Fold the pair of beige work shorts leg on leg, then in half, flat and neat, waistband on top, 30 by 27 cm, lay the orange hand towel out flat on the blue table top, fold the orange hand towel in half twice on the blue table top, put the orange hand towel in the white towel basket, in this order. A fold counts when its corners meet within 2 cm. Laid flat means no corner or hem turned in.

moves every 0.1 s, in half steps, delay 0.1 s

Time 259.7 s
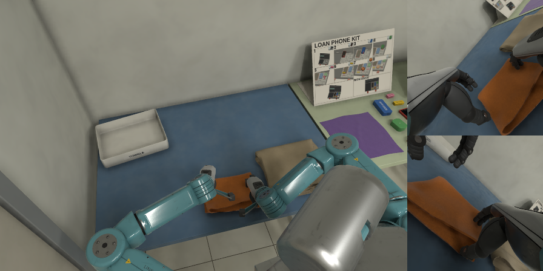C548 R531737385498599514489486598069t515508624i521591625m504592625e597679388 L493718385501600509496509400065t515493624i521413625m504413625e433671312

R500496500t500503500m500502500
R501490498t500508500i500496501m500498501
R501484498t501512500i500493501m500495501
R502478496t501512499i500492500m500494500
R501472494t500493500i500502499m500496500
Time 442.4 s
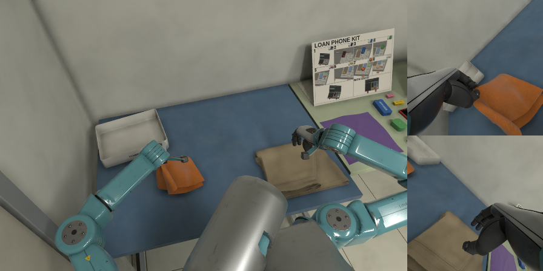C548 R573696406498600508479491597041t515518624i522575626m504575625e640668342 L451707405498600504522504402001t520443616i522423629m504430626e415664318

L494502499
L496500500
hold
L500500500
hold
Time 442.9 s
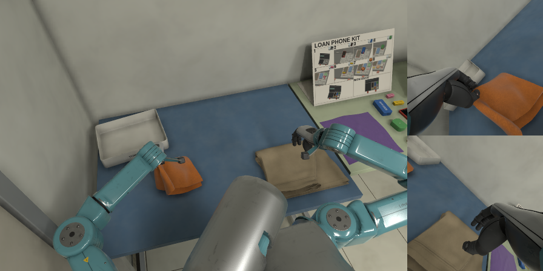C548 R573696406498600508479491597041t515518624i522575626m504575625e640668342 L450707405498600504522504402001t520443616i522423629m504430626e415664318

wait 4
Le500518500
Le505548504
Le508566506
Le515572507
Le521572507
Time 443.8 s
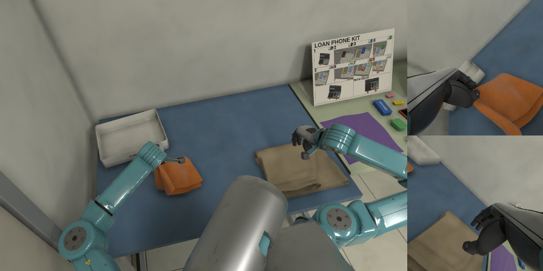C548 R573696405498600508479491597041t515518624i522575626m504575625e641668342 L450707405499600504522504402001t520443616i522423629m504430626e416676319

L500500500500500500500e527568508
Le533566509
Le540562509
Le546558510
Le550554510
